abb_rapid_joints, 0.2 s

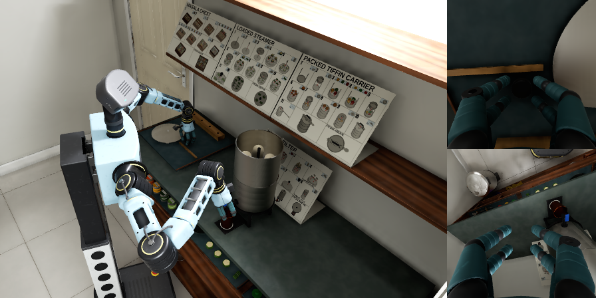R joints 126 90 -107 137 -90 91 137, 383 -310 333, 29 0 -96, 1 100 0, 30, tips 19 -23 131, 19 23 131, -19 23 131, -19 -23 131. L joints 72 67 -104 66 -83 60 102, 456 516 45, 0 0 -100, -25 97 0, 35, tips 19 26 131, 19 -25 131, -19 -25 131, -19 26 131. Torso joints 816. Base. Camera 33 -1117 1317, 29 73 -62, 94 -34 5
T_ROB_R: MoveAbsJ [125.5,90.2,-107.4,136.6,-89.6,90.8,136.7], vmax, fine, tool0;
T_ROB_R: g_MoveTo 30.2;
T_ROB_R: Set_thumb [18.7,-23.0,130.9];
T_ROB_R: Set_index [18.6,23.4,131.2];
T_ROB_R: Set_middle [-18.6,22.9,131.1];
T_ROB_R: Set_ring [-18.6,-23.3,131.1];
T_ROB_L: MoveAbsJ [72.3,67.4,-103.9,66.0,-83.2,59.8,102.0], vmax, fine, tool0;
T_ROB_L: g_MoveTo 34.7;
T_ROB_L: Set_thumb [18.7,25.6,131.0];
T_ROB_L: Set_index [18.6,-25.3,131.5];
T_ROB_L: Set_middle [-18.6,-25.2,131.1];
T_ROB_L: Set_ring [-18.6,25.6,131.0];
Set_torso [815.9];
Set_base [0.0,0.0,0.0];

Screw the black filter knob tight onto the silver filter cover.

T_ROB_R: MoveAbsJ [125.6,90.2,-107.4,136.7,-89.6,90.8,136.7], vmax, fine, tool0;
T_ROB_R: g_MoveTo 30.1;
T_ROB_R: Set_thumb [18.2,-23.6,130.8];
T_ROB_R: Set_index [18.6,24.0,131.0];
T_ROB_R: Set_middle [-18.6,22.8,131.1];
T_ROB_R: Set_ring [-18.6,-23.4,131.2];
T_ROB_L: MoveAbsJ [71.1,66.6,-104.0,64.9,-82.9,58.4,101.7], vmax, fine, tool0;
T_ROB_L: Set_index [18.6,-25.4,131.4];
T_ROB_L: Set_middle [-18.6,-25.0,131.1];
T_ROB_L: Set_ring [-18.6,25.7,131.0];
Set_base [0.0,-0.1,0.0];
